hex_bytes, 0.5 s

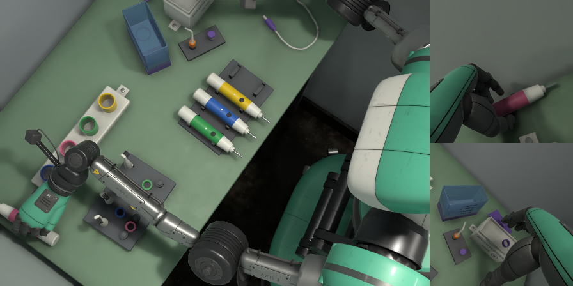R 30 1100 615, 0 100 0, -91 0 42, 96, tips 15 -12 123, 21 106 124, 4 106 125, -13 107 122, -28 104 102. L -383 1279 167, -40 90 -17, 47 36 81, 23, tips 15 -20 124, 15 -73 125, 6 -43 75, -10 -40 66, -21 -39 59. Base. Camera 1309, 1 97 26, 100 -2 0

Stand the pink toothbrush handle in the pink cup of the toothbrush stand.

8008008008008008000008008008008008008008008008008008008008008008007E483D86E4A3814725C2B800800800800800800800800800800800800800800800800800800
